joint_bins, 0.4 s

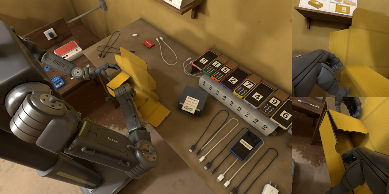R joints 30 40 -72 116 32 -61 24, 348 -58 871, -14 -10 -98, 65 74 -17, 81, tips 13 -9 103, 17 89 104, 3 84 104, -11 91 102, -23 88 86. L joints 5 52 -64 111 103 37 -14, 399 108 918, 45 -73 -52, -88 -27 -39, 50, tips 6 -7 104, 18 -70 105, 3 -69 105, -10 -70 102, -23 -72 92. Torso joints 850. Base. Camera 167 -533 1668, 29 46 -84, 77 -64 -9

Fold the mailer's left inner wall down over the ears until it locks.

128 128 128 128 128 128 128 255 129 130 128 128 128 128 129 128 128 128 128 128 128 128 128 144 134 113 118 69 123 147 197 128 125 128 128 129 128 128 128 128 128 128 128 128 128 128 128 128 128 128
